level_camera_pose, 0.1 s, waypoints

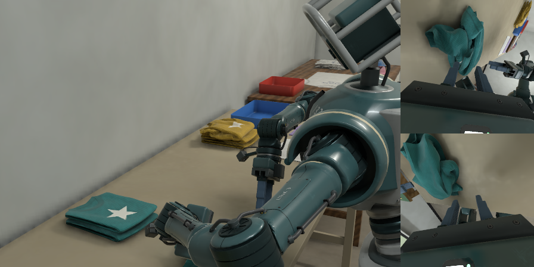R 169 583 1210, -12 88 -46, 41 47 78, 40. L 23 582 1021, 35 61 71, 26 -79 56, 38. Base. Camera 676, 0 30 95, 100 0 0
R542646553488588454541547578040 L506645505535561571526421556038 B500500500

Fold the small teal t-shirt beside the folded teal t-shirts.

R542646552487588454541547578040 L506646506534564569527423558035
